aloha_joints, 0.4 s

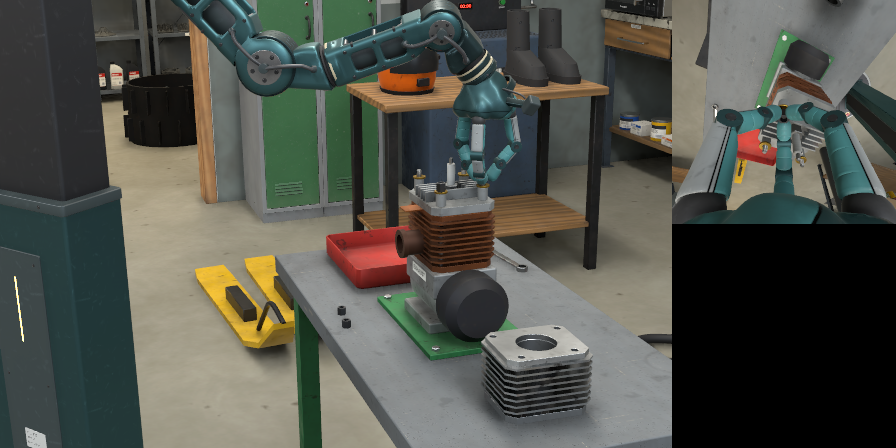R joints 61 34 75 11 -71 164, 359 -470 261, 0 0 -100, -70 72 0, 8, tips 0 -12 150, 10 6 151, -12 7 151. Torso joints 828. Base. Camera -1030 -1163 664, 78 55 -30, 57 -82 -3
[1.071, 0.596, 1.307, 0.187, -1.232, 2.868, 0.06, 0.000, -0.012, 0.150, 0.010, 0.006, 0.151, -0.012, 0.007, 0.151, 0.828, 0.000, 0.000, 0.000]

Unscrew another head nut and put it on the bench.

[1.137, 0.679, 1.148, 0.554, -1.405, 2.221, 0.00, 0.000, -0.010, 0.149, 0.002, 0.001, 0.147, -0.004, 0.002, 0.147, 0.828, 0.000, 0.000, 0.000]
